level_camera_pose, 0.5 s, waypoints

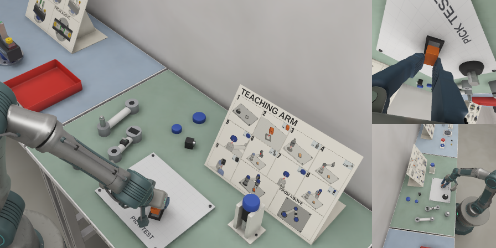R -93 1078 768, 15 87 48, -95 -1 31, 22. Base. Camera 1134, 0 70 71, 100 0 0
R477770442515587548405499531022 B500500500

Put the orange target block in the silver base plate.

R477773442515587547405500531000
